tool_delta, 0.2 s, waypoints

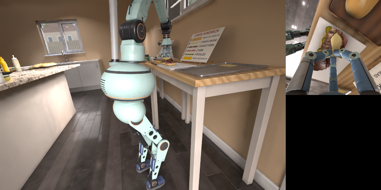R 215 61 1216, 0 100 -1, 98 0 18, 4, tips 0 -12 145, 8 4 144, -9 4 144. Base. Camera 1028, -3 32 95, 100 9 0

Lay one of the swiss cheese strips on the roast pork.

R500500506500501500496t500510495i488493493m512494494 B500500500
